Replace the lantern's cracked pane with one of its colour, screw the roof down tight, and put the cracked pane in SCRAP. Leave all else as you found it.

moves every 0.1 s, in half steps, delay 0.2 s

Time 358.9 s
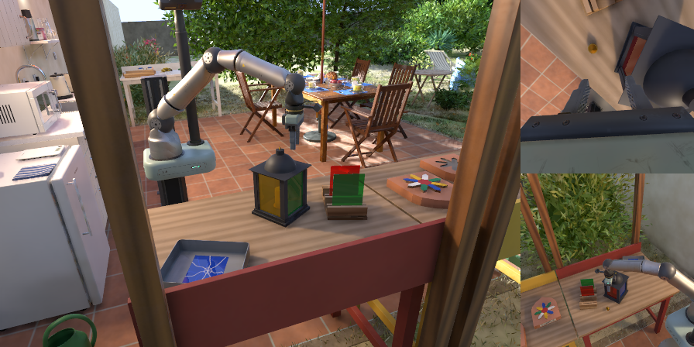C525 R529614547500600499469499405053e455535595

R508596529e526530511
R501594516e523530503
R495586509e521528499
R493568501e515524496
R492548498e510516494
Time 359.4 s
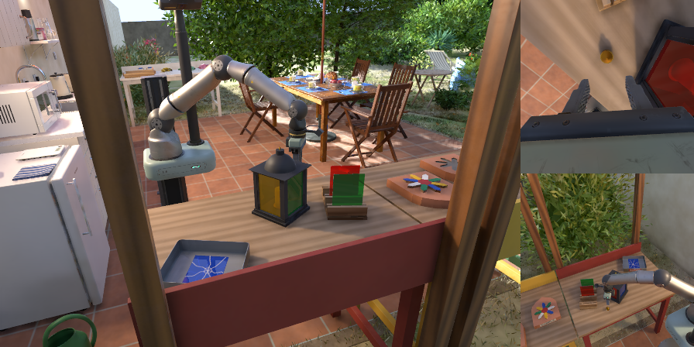C525 R533638556500600500468499405053e462543598

R495524497e504508496
R498506499e501502498
hold
hold
R508514497
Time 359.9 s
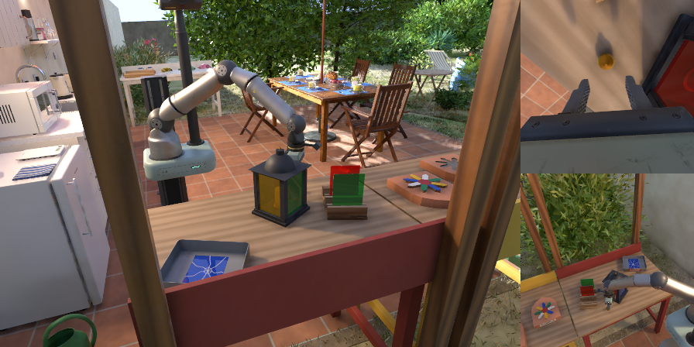C525 R531652556500600500469500405053e465547598

R516530495500498500495
R521542493
R521542493
R513536496
R504528500
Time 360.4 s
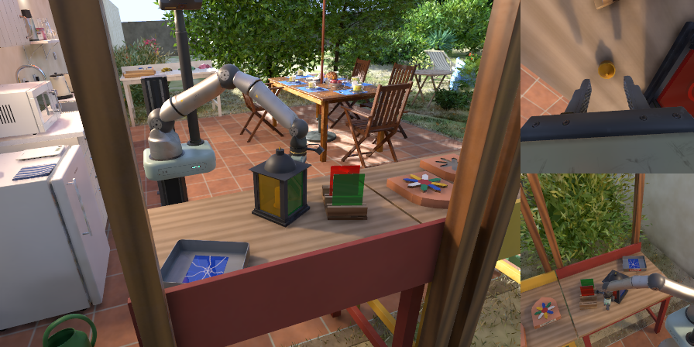C525 R534658555500600500469500405048e468552596

R500522500
R500516500
R500508500
hold
R500502500502500501460
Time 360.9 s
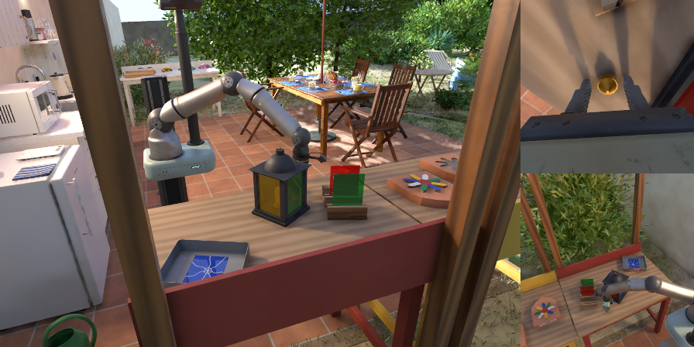C525 R536665555500600500469500405048e470558594

R500500500502500501460
R501500498500500500463
hold
hold
hold
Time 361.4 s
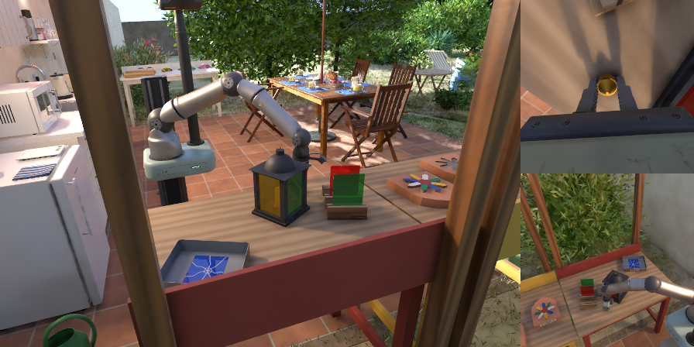C525 R536666555500600500469500405027e470558594

R500482500
R498464499
R496444498
R497428496e483464512
R494414490
R492406485
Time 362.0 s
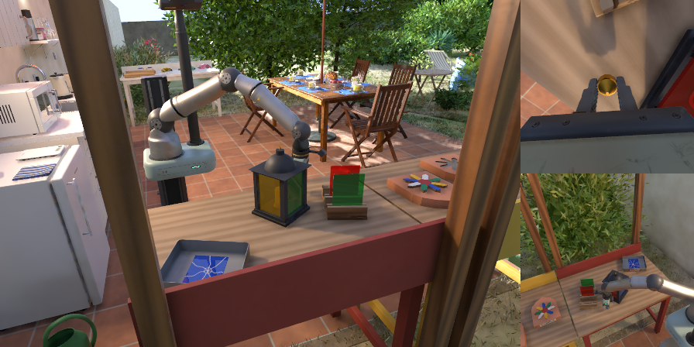C525 R535656554500600500469500405027e468554594

R488402478
R488402476
R483404471
R481406466
R478410460
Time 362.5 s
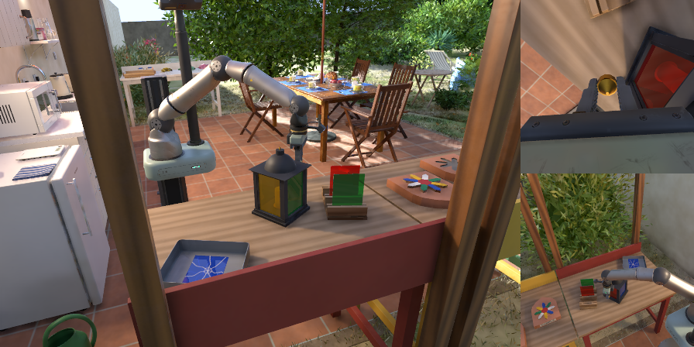C525 R533630549500600500469500405027e461542595

R472414454e475476487
R466420447
R464428442
R459442435
R455456435
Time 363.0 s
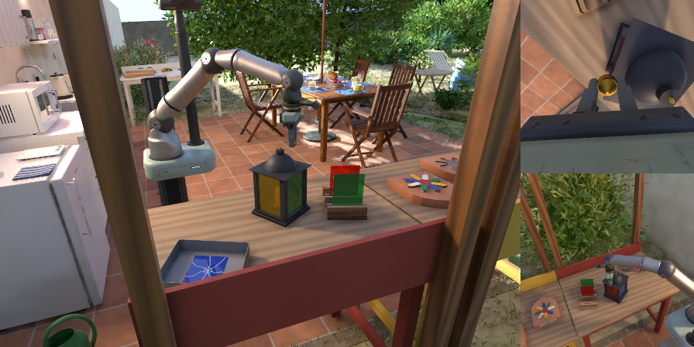C525 R525606536500600500469500405027e454534590

R460474442
R469488451
R478500464
R484508478
R492508489
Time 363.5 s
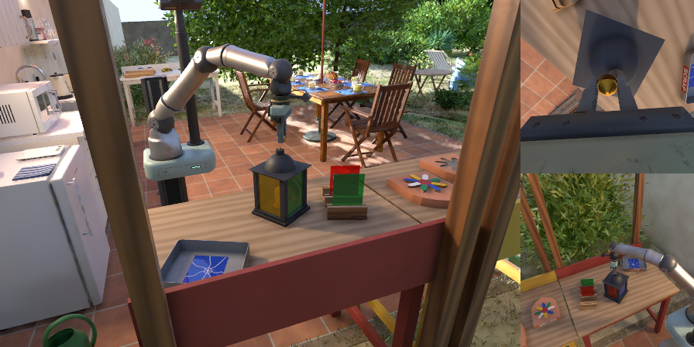C525 R514598521500600500469500405027e448532582

hold
hold
hold
R500504500
R500508500
R499508502
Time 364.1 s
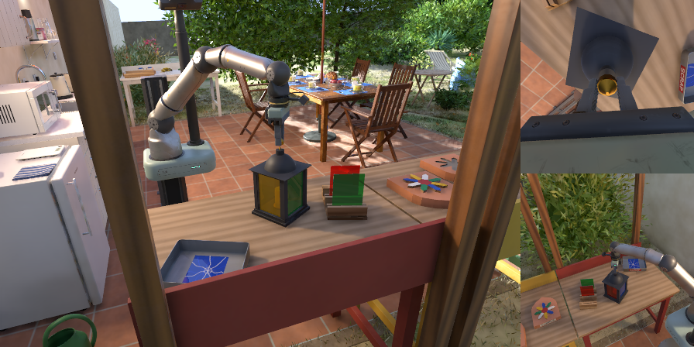C525 R513599519500600500469500405027e448532581

R499506502
R500506500
R500506500
R500506500
R500504500
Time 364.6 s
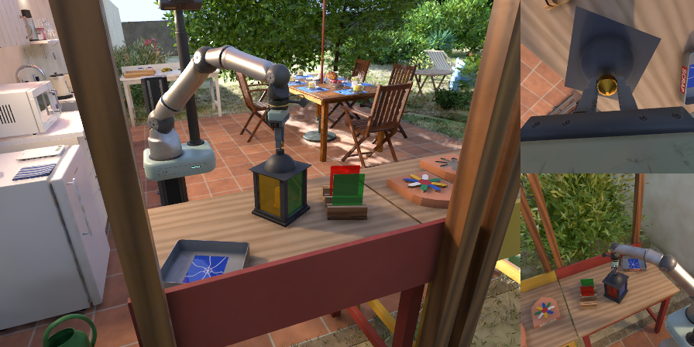C525 R513601519500600500469500405027e448532581

hold
hold
R500500500
hold
R500500500500504500500
R500500500501516498500
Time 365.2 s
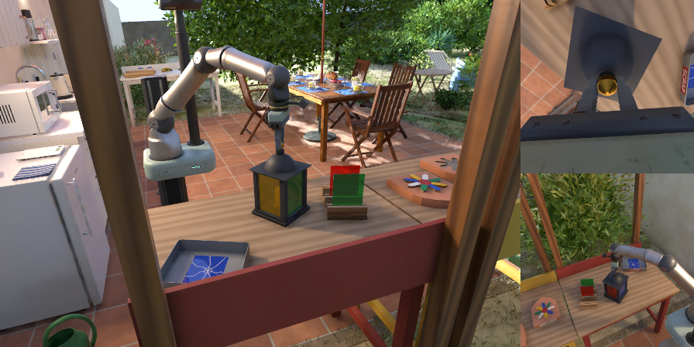C525 R513602519500600500469500405027e448533581

R500500500501534498500
R500500500501564498500e512504515
R502502501501588498500
R502502501501598498500
R500502500501600498500
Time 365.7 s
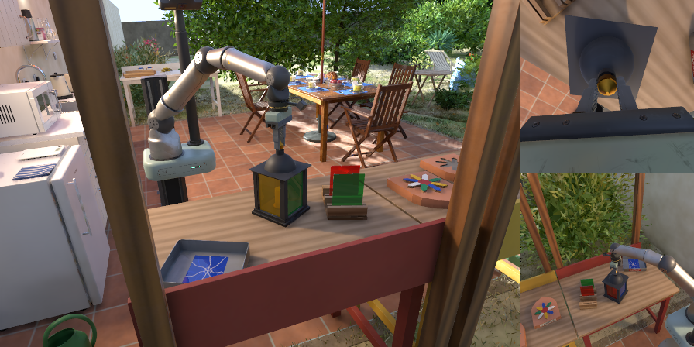C525 R513602519500600500444500417027e450533583

R500502500501602498500
R502502501501602498500
R502502501500602500500
R502502501500600500500e518514518
R502502501501600498500
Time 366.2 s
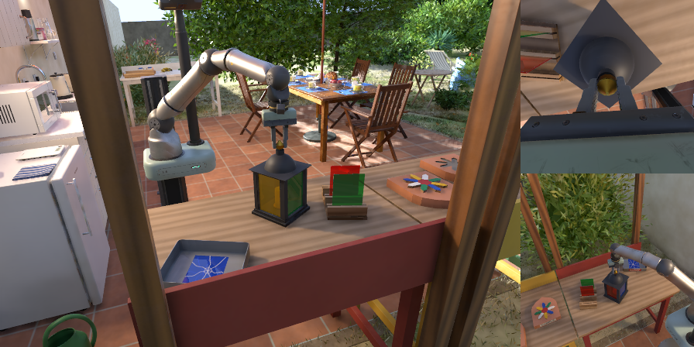C525 R513602519500600500400500499027e453535586

R502502501501602498500
R502502501500602500500
R502502501500600500500e517516515
R502502501501600498500
R502502501500600500500
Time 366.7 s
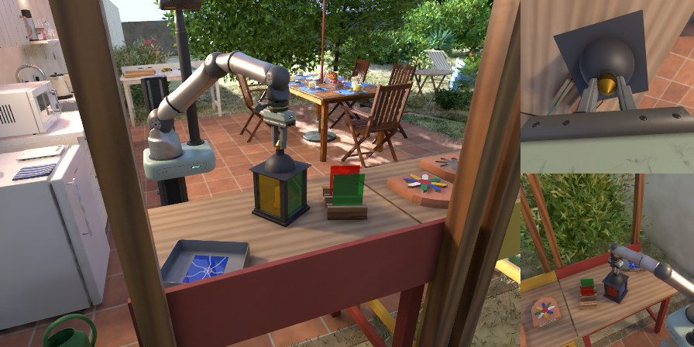C525 R513602519500600500443500582027e457539590

R502502501500602500500
R502502501501602498500
R502502501500600500500e516522513
R502502501500594500500
R502502501501558498500
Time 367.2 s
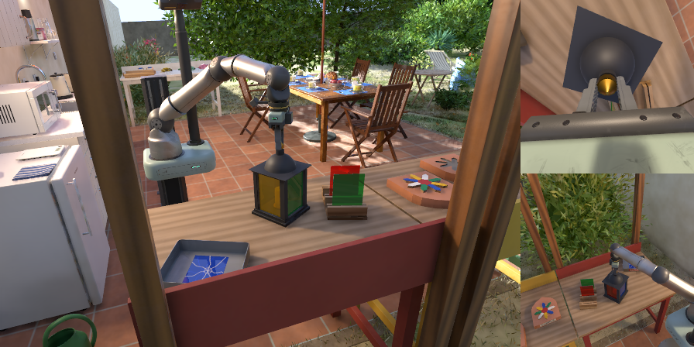C525 R513602519500600500536500593027e461543593

R502502501500520500500
hold
hold
R502502501500498500513
hold
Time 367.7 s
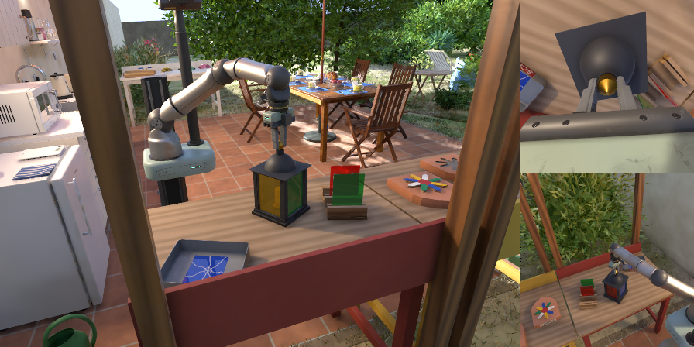C525 R513602519500600500574500567027e463546594

hold
hold
R498500499500492500500
R498500499500454500500
R498498499500414500500
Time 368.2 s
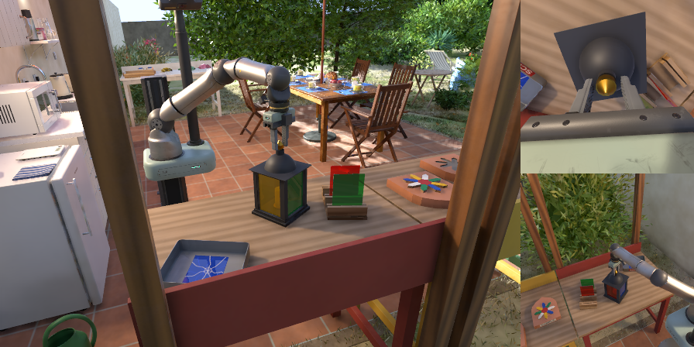C525 R513603519500600500573500568040e463546594

R500498500500396500500
R500500500500392500500e488486492
R501500498500390500500
R500500500500390500500
R500500500500392500500
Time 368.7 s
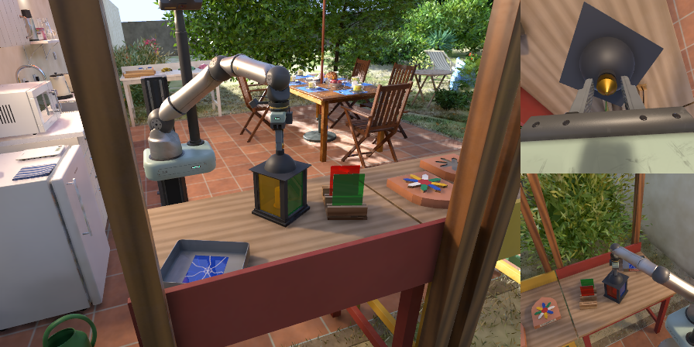C525 R513602519500600500506500600040e460542592

R500500500500392500500
R500500500500392500500e488488489
R500498500500392500500
R502500501500392500500
R498500499500392500500
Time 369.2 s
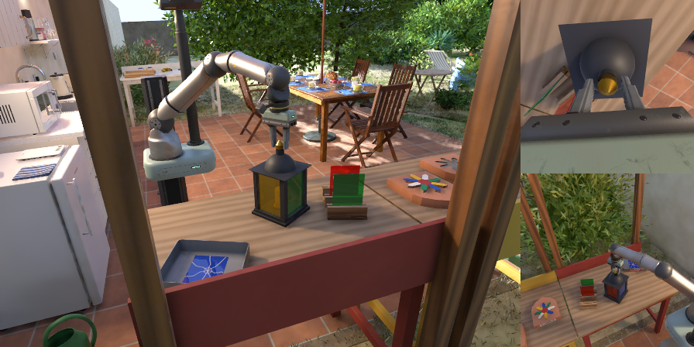C525 R513603519500600500422500563040e456538589

R498500499500392500500
R500498500500392500500e488492487
R500500500500392500500
R502500501500392500500
R500500500500392500500
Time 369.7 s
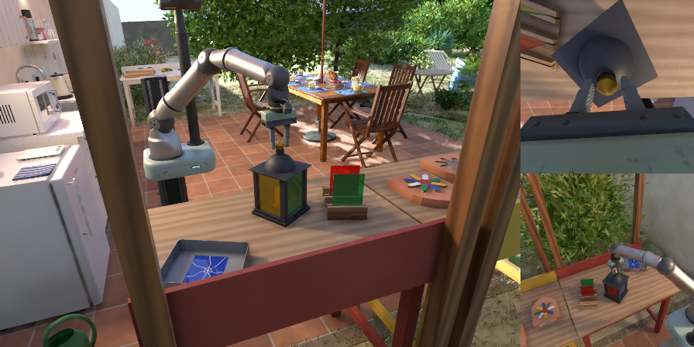C525 R513602519500600500411500455040e451534585

R500500500500392500500
R500500500500390500500
R500498500500392500500e489496490
R500498500498392499500
R501500503498392499500
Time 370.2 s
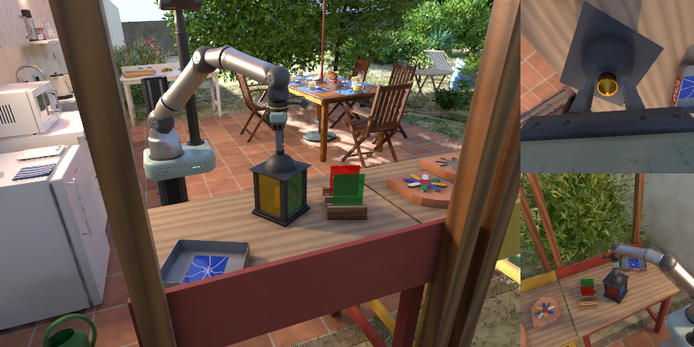C525 R513603519500600500494500400040e447532579

R498500499500392500500
R500502500499392502500
R500500500500392500500
R500498500500392500500
R499500497500392500500e490498488
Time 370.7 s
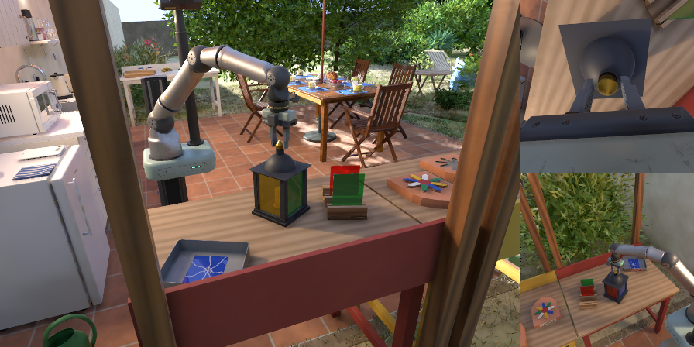C525 R513602519500600500577500436040e443531575

R500500500500392500500
R500500500500392500500
R501500498500400500500
R500500500500438500500
R499500502500478500500
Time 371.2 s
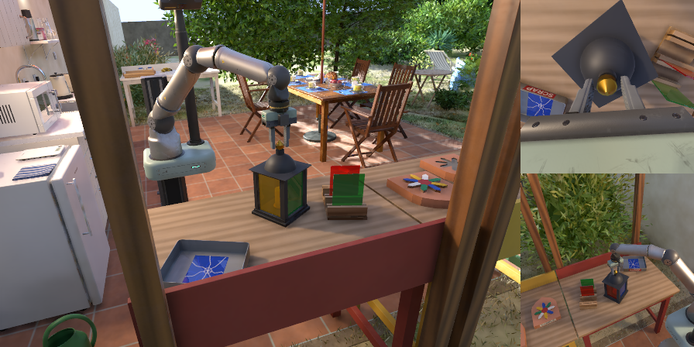C525 R513602519500600500590500544040e440531571

R500500500
R502500501501500498460
hold
R498500499500502500500
hold
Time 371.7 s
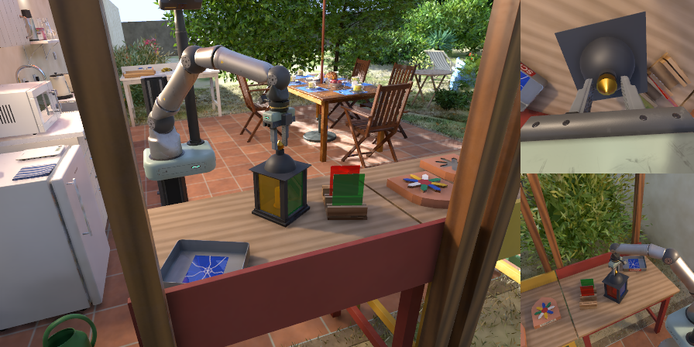C525 R513602519500600500574500568040e439531569

R500500500500508500500
R500500500500546500500
R500500500500588500500
R500500500500606500500e516502522
R502500501500608500500
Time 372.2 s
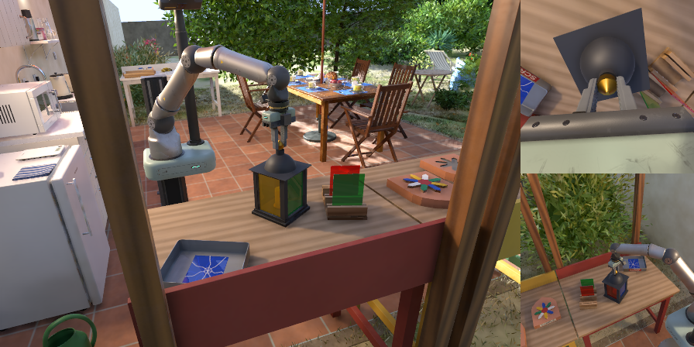C525 R513602519500600500583500555027e439530570

R502500501500608500500
R502500501500608500500
R502500501500608500500
R502500501500608500500
R502500501500608500500e517504520
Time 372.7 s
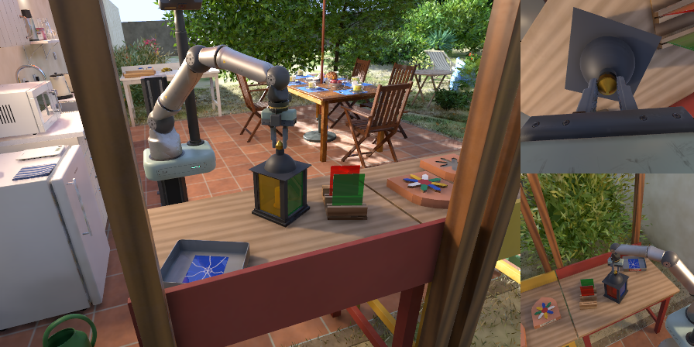C525 R513602519500600500590500457027e443531575

R502500501501608498500
R502500501501608498500
R502500501500608500500
R502500501500608500500e517508520
R502500501501610498500
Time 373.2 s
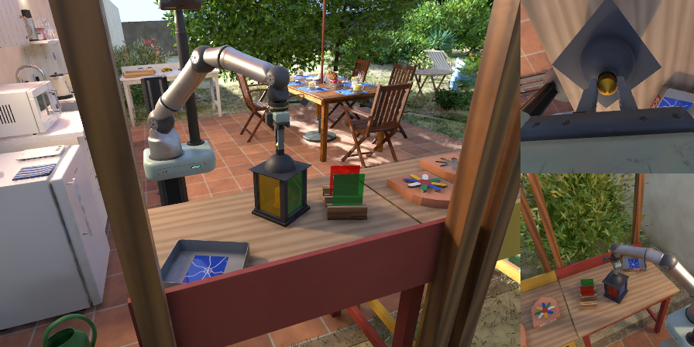C525 R513602519500600500508500400027e447532579

R502500501501610498500
R502500501501608498500
R502500501501608498500e516510517
R502500501501608498500
R502500501500608500500
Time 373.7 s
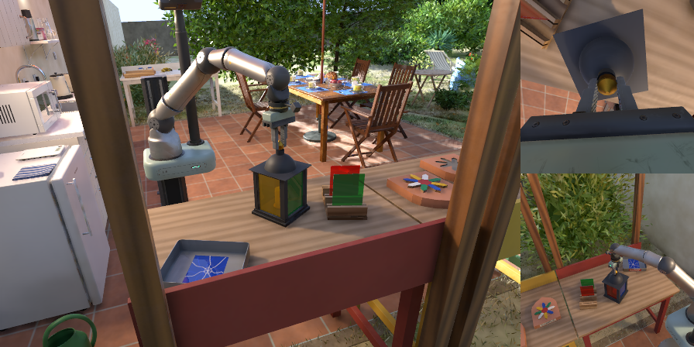C525 R513602519500600500418500443027e451534584

R500500500500608500500
R500500500499608497500
R500500500500608500500e518514518
R500500500500610500500
R500500500498610499500
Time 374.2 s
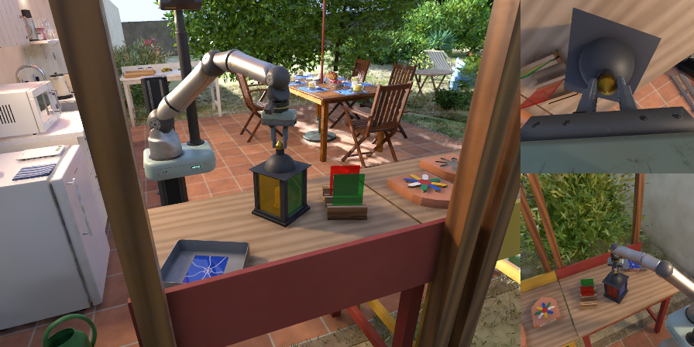C525 R513602519500600500410500543027e455537588

R500500500500608500500
R500500500500608500500e518520513
R500500500500608500500
R500500500500608500500
R500500500500608500500
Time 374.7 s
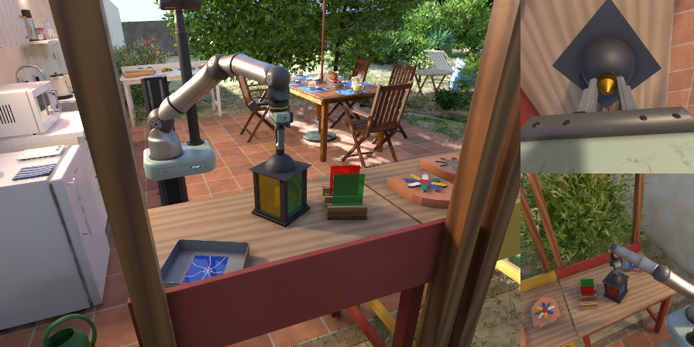C525 R513602519500600500492500600027e460541592

R500500500500602500500
R500500500500562500500
R500500500500520500500
hold
hold
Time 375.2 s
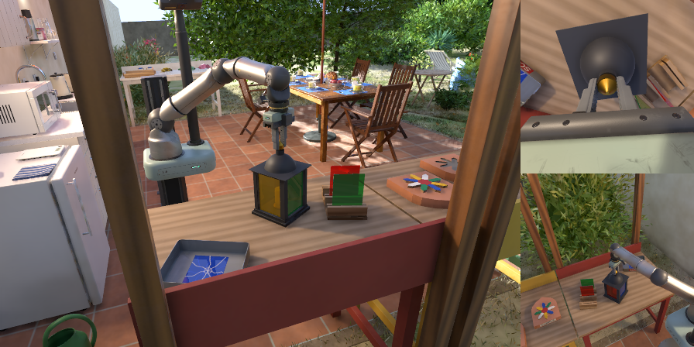C525 R513603519500600500572500569027e463545594

R500500500500500500513
hold
hold
hold
R500500500500476500500e501502503
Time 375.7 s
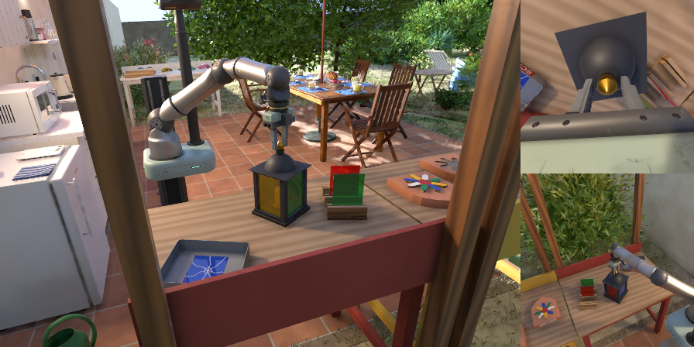C525 R513603519500600500573500568040e463545594

R500500500500432500500
R500500500500400500500
R500500500500392500500
R500500500500392500500
R500500500500392500500e487486491
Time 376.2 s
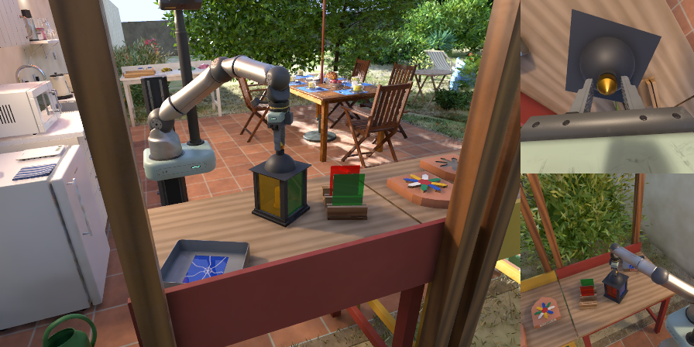C525 R513603519500600500526500597040e462543593

R500500500500392500500
R500500500500390500500
R500498500500390500500
R500498500500392500500e485486490
R500500500500392500500
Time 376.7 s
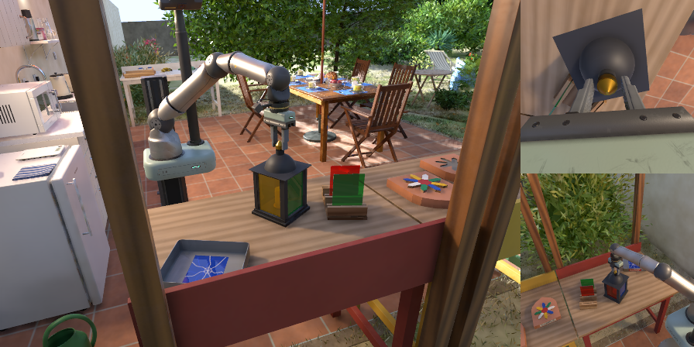C525 R513603519500600500429500571040e457539590

R500500500500392500500
R500500500500392500500
R500500500500392500500e487492487
R500500500500392500500
R500500500500392500500
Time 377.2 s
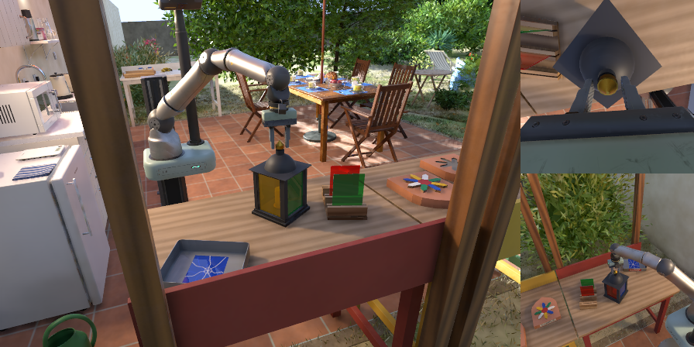C525 R513602519500600500403500474040e453535586

R500500500500392500500
R500500500500392500500
R500500500500392500500e488496487
R500500500500392500500
R499500502500392500500
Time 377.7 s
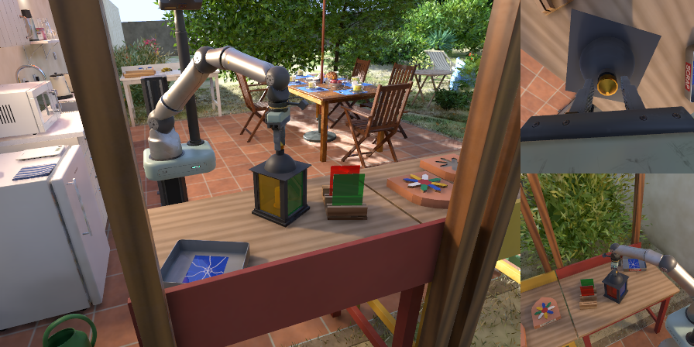C525 R513603519500600500463500407040e448532581

R498500499500392500500
R500500500500390500500
R502500501500390500500
R500500500498392499500e490496488
R500500500498392499500
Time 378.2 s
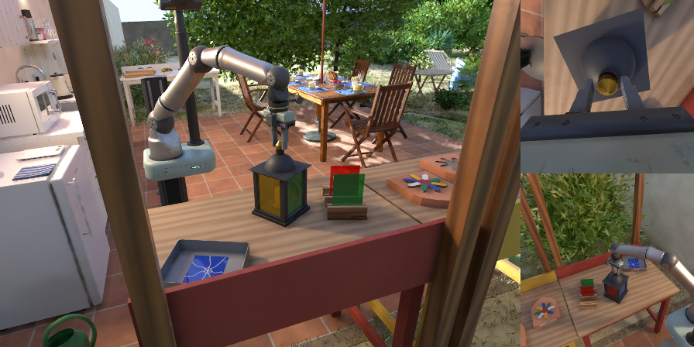C525 R513603519500600501570501429040e444531576

R500500500500392500500
R499500497500392500500
R500500500500392500500
R502498501500392500500e490498488
R500500500500416500500
